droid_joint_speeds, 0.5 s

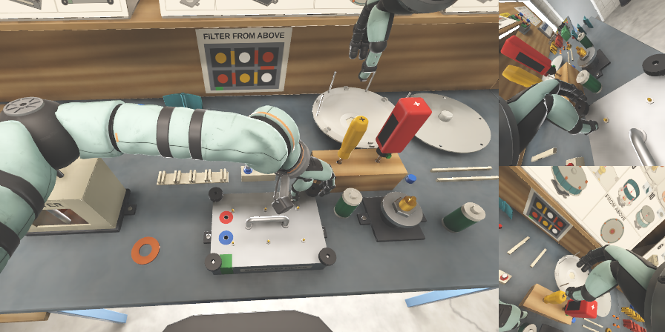R joints 106 73 -62 122 121 -118 121, 462 -181 1153, 0 0 -100, 98 -18 0, 41, tips 12 13 104, 20 66 105, 6 66 105. L joints 87 25 -76 105 81 -63 45, 383 -137 921, 0 0 -100, -26 97 0, 42, tips 13 -13 105, 20 -66 105, 5 -69 105. Torso joints 232. Base. Head -3 46. Camera 146 -5 1346, 59 -3 -81, -5 -100 1

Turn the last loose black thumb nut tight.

[0.00, -0.01, 0.00, -0.01, -0.01, 0.00, 0.00, 0.49, 0.000, 0.000, 0.000, 0.000, 0.000, 0.000, 0.000, 0.000, 0.000, -0.05, 0.18, -0.01, 0.22, -0.03, 0.00, 0.04, 0.52, 0.000, 0.000, 0.000, 0.000, 0.000, 0.000, 0.001, 0.006, -0.001, 0.000, 0.000, 0.000, 0.000, 0.00, 0.00]
